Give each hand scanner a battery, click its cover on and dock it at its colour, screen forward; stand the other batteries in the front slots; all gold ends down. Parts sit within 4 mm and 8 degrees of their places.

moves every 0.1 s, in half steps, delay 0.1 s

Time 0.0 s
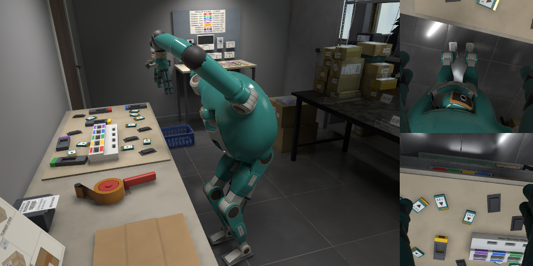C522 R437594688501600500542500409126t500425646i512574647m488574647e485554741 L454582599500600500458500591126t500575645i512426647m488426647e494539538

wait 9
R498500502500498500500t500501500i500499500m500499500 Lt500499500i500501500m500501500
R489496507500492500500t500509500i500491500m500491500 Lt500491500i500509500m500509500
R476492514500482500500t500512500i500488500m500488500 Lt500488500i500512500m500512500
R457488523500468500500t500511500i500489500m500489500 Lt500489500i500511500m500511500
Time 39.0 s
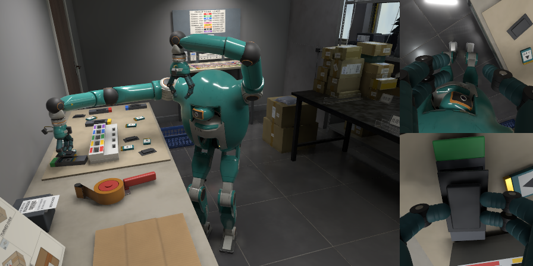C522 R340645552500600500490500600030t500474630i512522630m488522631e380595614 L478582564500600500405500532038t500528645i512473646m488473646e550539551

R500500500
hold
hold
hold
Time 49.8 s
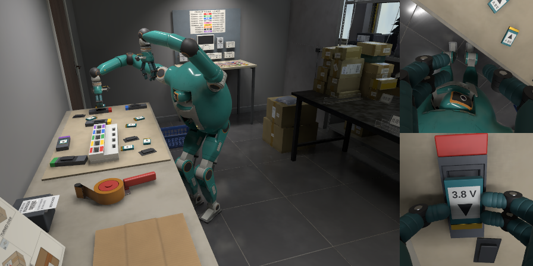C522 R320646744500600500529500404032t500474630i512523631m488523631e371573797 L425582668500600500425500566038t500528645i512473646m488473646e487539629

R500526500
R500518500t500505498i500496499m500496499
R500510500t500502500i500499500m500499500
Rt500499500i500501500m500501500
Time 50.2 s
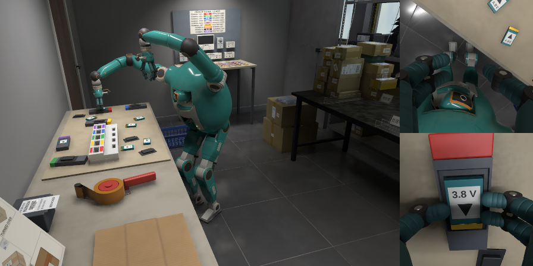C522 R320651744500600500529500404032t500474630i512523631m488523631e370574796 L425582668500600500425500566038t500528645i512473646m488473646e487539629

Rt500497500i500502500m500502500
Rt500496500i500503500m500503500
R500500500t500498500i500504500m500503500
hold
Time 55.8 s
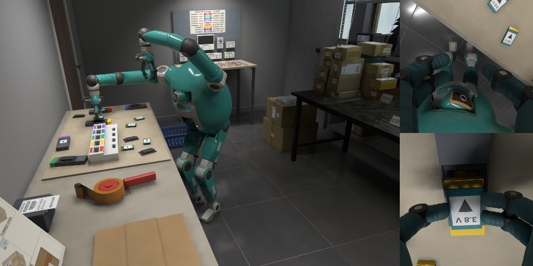C522 R336646683500600500481500598032t500474630i512523631m488523631e355600754 L425582668500600500425500566038t500528645i512473646m488473646e487539629

R498512502500500502500
R500518502
R500520502
R500518500
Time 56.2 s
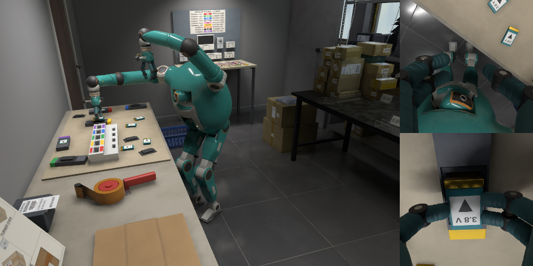C522 R336649684499600500481500598032t500474630i512523631m488523631e355601754 L425582668500600500425500566038t500528645i512473646m488473646e487539629

R500514498t500505498i500497499m500496498
R500508498t500502500i500499500m500499500
R500504500t500499500i500501500m500501500
Rt500497500i500502500m500502500
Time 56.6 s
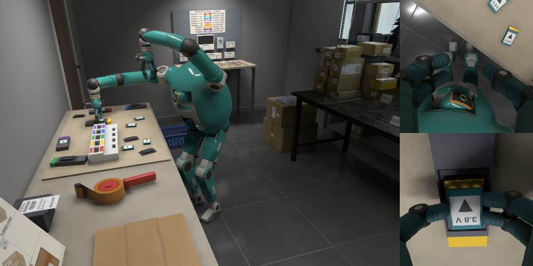C522 R336651683500600500481500598032t500474630i512523631m488523631e355602754 L425582668500600500425500566038t500528645i512473646m488473646e487539629

Ri500503500m500503500
Rt500498500i500503500m500504500
hold
Rt500501500 L502500498
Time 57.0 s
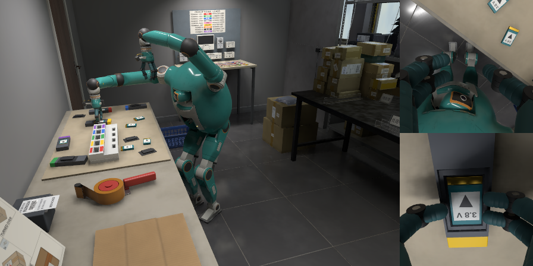C522 R336651683499600500481500598038t500471630i512526631m488526631e355602754 L425582668500600500425500566038t500528645i512473646m488473646e487539629

R504492496 L513496489500498500500
R511482487i500501500 L531492475500494500500
R532468469500496500500 L558486452500490500500
R550458449500492500500 L580484432500484500500
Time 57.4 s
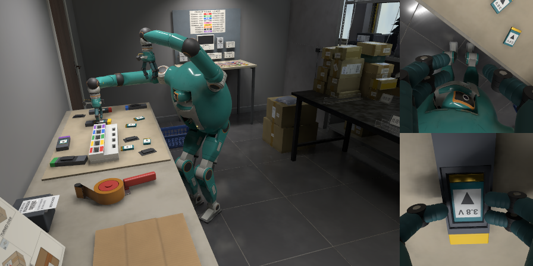C522 R338648680500600500480500598038t500472630i512527631m488527631e355601752 L432580663500600500422500563038t500528645i512473646m488473646e494539624

R568460429500492500500t500499500 L597486418500482500500e606506451
R581468418500490500500e510486423 L602492415500482498500e614512454
R588480413500488500500e515476417 L602500415500480498500e615522460
R588490409500490500500e522482412 L600510416500480500500e614532466
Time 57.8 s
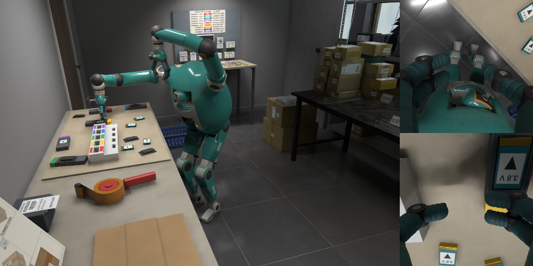C522 R355641663499600500472500596039t500471630i512527631m488527631e358598736 L453578645499600500414499551038t500528645i512473646m488473646e518542614

R590500409500490498500 L593536422500482498500e608542472
R591498407500490500500 L580558432500482498500
R588500409500490500500 L571584441500480498500
R588502411500488500500 L564602447498480500500
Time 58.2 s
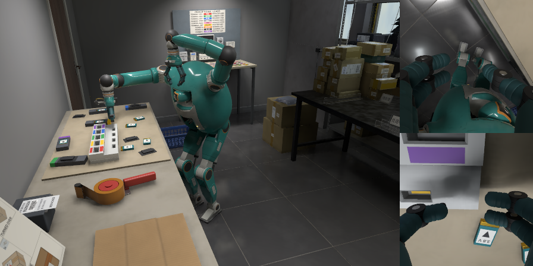C522 R372641646499600501466499594039t500471630i512527631m488527631e366597715 L469588631500600501408499540038t500528645i512473646m488473646e540552609

R588508411498488500500 L562608448498482500500
R588516413498490500500 L562606448500482500500
R581526418500490500500 L558602452500482500500
R570530427500490500500 L553594458500484500500
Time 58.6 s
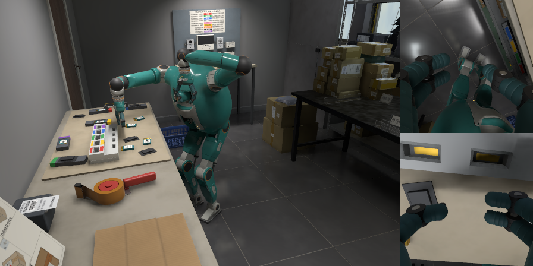C522 R391643626500600501459499591039t500471630i512527631m488527631e380597696 L483611620500600501404500527038t500528645i512473646m488473646e558564609

R550526447 L540570468500488500500
R532518467498496500500 L524544481500492500500
R514508485 L511520491
hold
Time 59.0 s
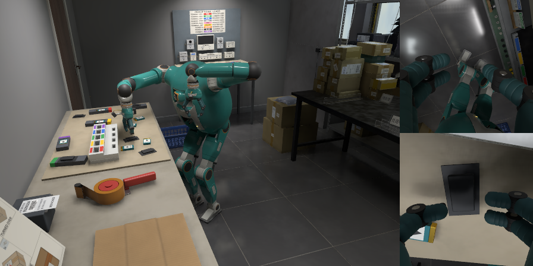C522 R400648616500600501454499589039t500471630i512527631m488527631e389598689 L491624614500600501402500519038t500528645i512473646m488473646e565568612

hold
hold
R498510502
R496520502
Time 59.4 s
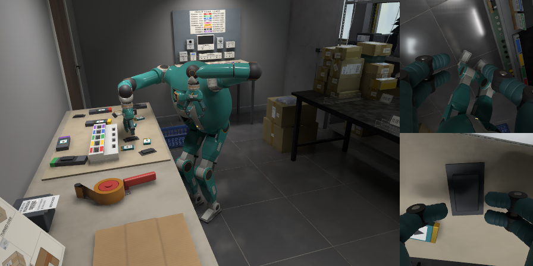C522 R400650616500600500454500589039t500471630i512527631m488527631e389598689 L491625613500600501402500519038t500528645i512473646m488473646e565568612

R496530500
R500534500
R502532500
R500524500t500505500i500495500m500495500
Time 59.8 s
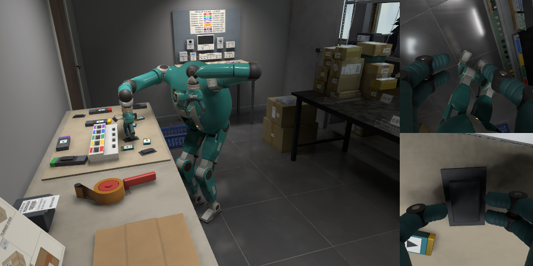C522 R400656616500600500454500589039t500471630i512527631m488527631e389602689 L491625613500600501402500519038t500528645i512473646m488473646e565568612

R498512500
R500506500t500505500i500495500m500495500
R500504500t500498500i500495500m500495500
Ri500499500m500495500
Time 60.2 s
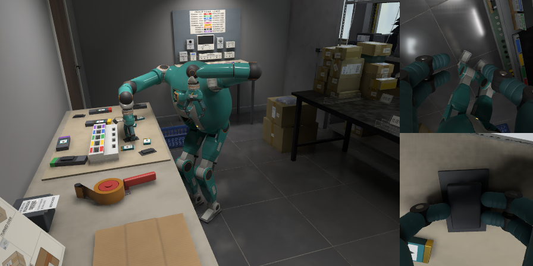C522 R400657616500600500454500589031t500474630i512523631m488523631e389603689 L491624614500600501402500519038t500528645i512473646m488473646e565568612

Rt500500499m500499500
Rt500504498i500499499
R500502498
R500494500t500505499i500497499m500498499
R498480502
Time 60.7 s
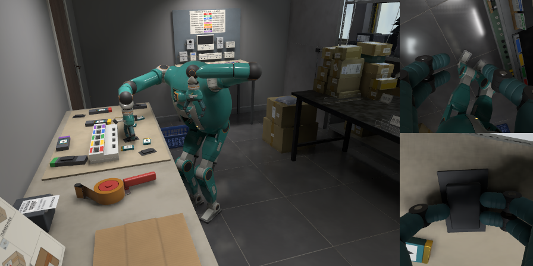C522 R400657616500600500454500589031t500474629i512522630m488522630e389602689 L491625614500600501402500519038t500528645i512473646m488473646e565568612

R487458511498502500500m500497499
R475440523498504500500t500503499
R455434541500508500500
R437440558502510500500
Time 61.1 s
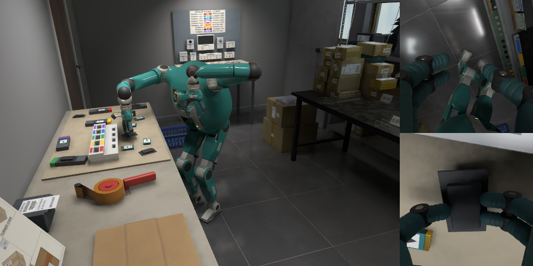C522 R394645621500600499457500590030t500475629i512522630m488522630e382597694 L491624613500600501402500519038t500528645i512473646m488473646e565568612

R424454570500510500500
R417472577500512498500
R410488583502512498500
R408496585502512500500
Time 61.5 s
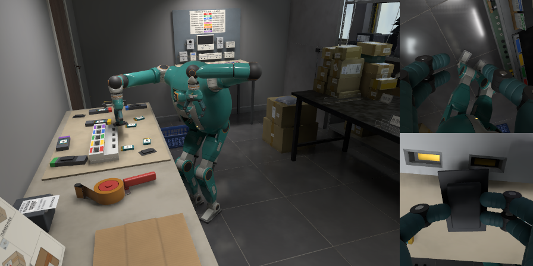C522 R379639635500600499464501593030t500475629i512522630m488522630e369595710 L491625614500600501402500519038t500528645i512473646m488473646e565568612

R408500585502512500500
R408502583500512500500
R408508583500512500500
R413516581502512500500
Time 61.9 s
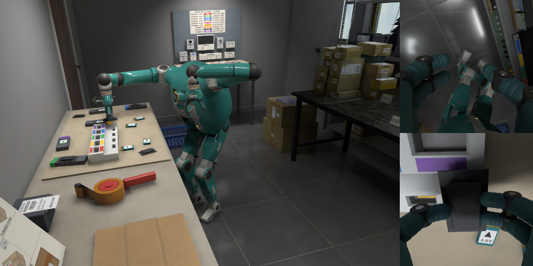C522 R360638654500600499473500596030t500475629i512522630m488522630e359595729 L491625613500600501402500519038t500528645i512473646m488473646e565568612

R420526574502510500500
R429530565500510500500
R449526547500508500500
R468518531
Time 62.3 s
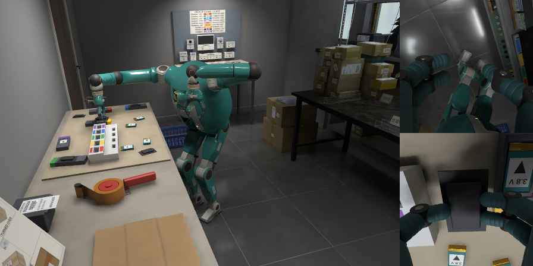C522 R342644670500600500481500598030t500475629i512522630m488522630e356597742 L491624614500600501402500519038t500528645i512473646m488473646e565568612

R487510513
R496504504
hold
hold
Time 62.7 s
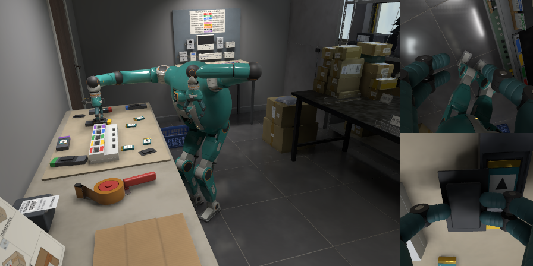C522 R341646672500600500481500598030t500475629i512522630m488522630e356597744 L491625613500600501402500519038t500528645i512473646m488473646e565568612

B499497500
B496491500
B492483501
B489477501
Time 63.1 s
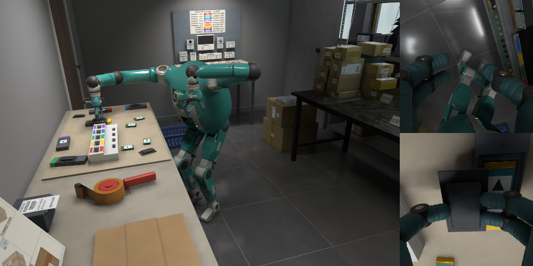C522 R339646675500600500481499598030t500475629i512522630m488522630e354597747 L489625617500600501402500519038t500528645i512473646m488473646e564568615

B488476501
B491480501
B495489501
hold
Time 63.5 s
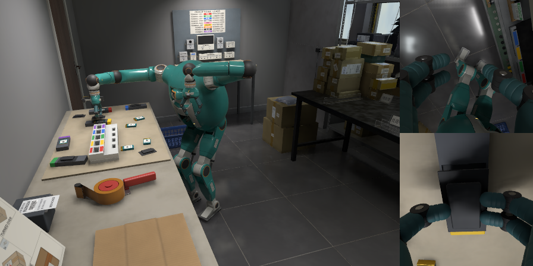C522 R335646684500600500481500598030t500475629i512522630m488522630e351597756 L486624626500600500402500518038t500528645i512473646m488473646e561568624

hold
hold
hold
hold
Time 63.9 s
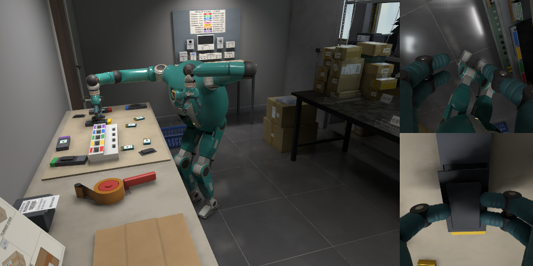C522 R336646683500600500481500598030t500475629i512522630m488522630e351597755 L486625625500600501402500518038t500528645i512473646m488473646e561568624

hold
hold
R500506500
R502514502500502500500
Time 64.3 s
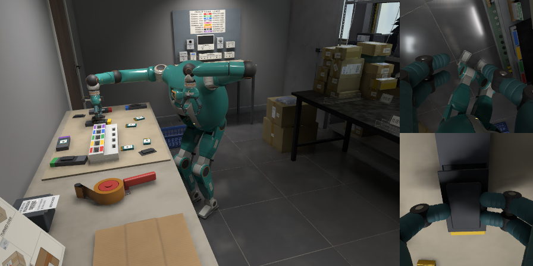C522 R336647683500600500481500598030t500475629i512522630m488522630e351597755 L486625625500600501402500518038t500528645i512473646m488473646e561568624

R502522502
R500526500
R500524500
R500518500
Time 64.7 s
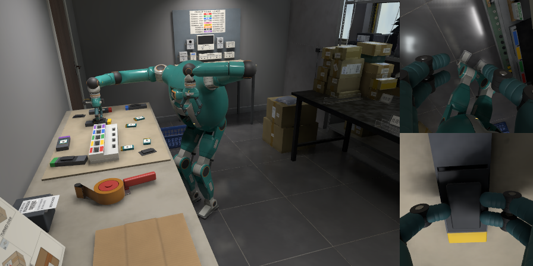C522 R336652684500600500482500598030t500475629i512522630m488522630e351599756 L486625625500600501402500518038t500528645i512473646m488473646e561568624

R500518500
R500524500
R500530500
R500534500
